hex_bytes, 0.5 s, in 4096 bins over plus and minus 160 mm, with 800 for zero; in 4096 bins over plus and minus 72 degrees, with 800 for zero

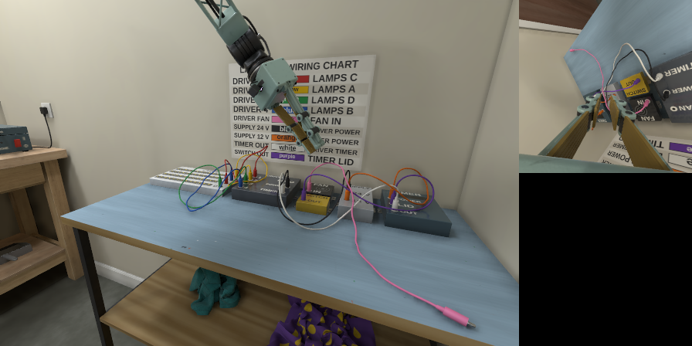R 148 110 660, 56 77 -31, -35 56 75, 23. Camera 1155, 0 29 96, 100 0 0

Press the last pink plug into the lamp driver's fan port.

A96337B998748A63EBDDF
